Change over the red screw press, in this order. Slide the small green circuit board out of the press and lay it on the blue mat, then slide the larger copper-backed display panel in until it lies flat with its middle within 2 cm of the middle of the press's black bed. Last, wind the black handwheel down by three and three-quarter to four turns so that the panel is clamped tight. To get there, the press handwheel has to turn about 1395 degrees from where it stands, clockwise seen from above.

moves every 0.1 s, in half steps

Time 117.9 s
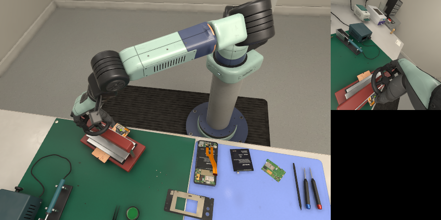C556 R433639334502600499401502514086t516497625i522599625m504598626r487593622l472594607e548590372

R500500500503612503500e433598463
R501500502501578502500t502522501i498485502r501499500
hold
R502500500502518500500
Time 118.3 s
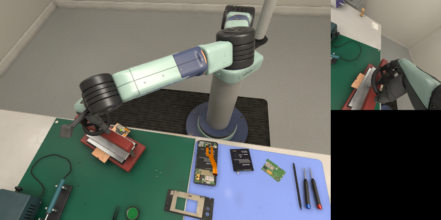C556 R433639334501600499420501560086t517497625i522599625m504598626r487593622l472594607e539603367

hold
Rt500520501r500498500
hold
Rt500512501i499491501m500497500r500499500
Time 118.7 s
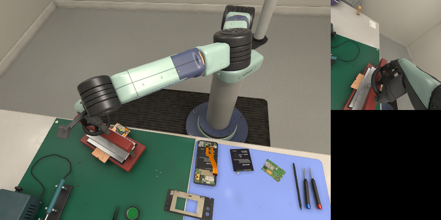C556 R433639334501600500421501562087t517496624i522599625m504598626r487593622l472594607e538603367

R502498500t500502500i500499500m500499500r501500500
R502496500t500499500i500502500m500502500r500502500l500501500
R500492500t500497500i500502500m500504500r500504500l501502500
R500484498t500500501i499500500m500501500r500501500l500501500
R499468498t500499500i500501500m500502500r500502500l500502499
R500450498500498502500t500496499i500504499m500504500r500508500l500508496
